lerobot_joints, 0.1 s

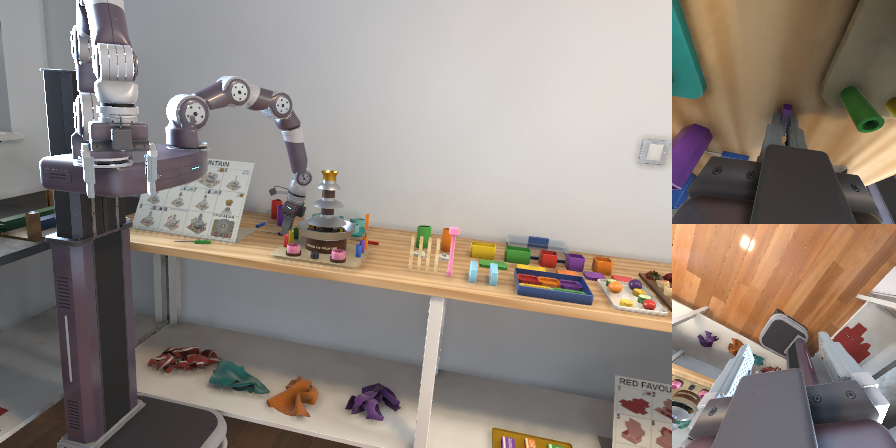R joints 46 -10 42 101 0 47 0, 277 -408 1136, 0 0 -100, -71 -70 0, 94. L joints 52 65 25 71 -24 30 -30, 263 518 817, -26 -1 -97, 0 -100 1, 11. Torso joints 824. Base. Camera 896 -1207 1337, -24 94 -25, 96 26 6
{"right_j1.pos": 45.6, "right_j2.pos": -9.8, "right_j3.pos": 42.1, "right_j4.pos": 100.7, "right_j5.pos": 0.3, "right_j6.pos": 47.1, "right_j7.pos": -0.2, "right_grip.pos": 100, "left_j1.pos": 51.8, "left_j2.pos": 64.9, "left_j3.pos": 25.3, "left_j4.pos": 71.5, "left_j5.pos": -23.5, "left_j6.pos": 30.3, "left_j7.pos": -30.1, "left_grip.pos": 12, "t1.pos": 824.1, "forward.pos": 0.0, "left.pos": 0.0, "turn_left.pos": 0.0}

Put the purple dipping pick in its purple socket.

{"right_j1.pos": 45.7, "right_j2.pos": -9.8, "right_j3.pos": 42.2, "right_j4.pos": 100.7, "right_j5.pos": 0.3, "right_j6.pos": 47.1, "right_j7.pos": -0.3, "right_grip.pos": 100, "left_j1.pos": 51.8, "left_j2.pos": 63.7, "left_j3.pos": 25.5, "left_j4.pos": 72.4, "left_j5.pos": -23.5, "left_j6.pos": 30.3, "left_j7.pos": -30.2, "left_grip.pos": 9, "t1.pos": 824.2, "forward.pos": 0.0, "left.pos": -0.1, "turn_left.pos": 0.0}
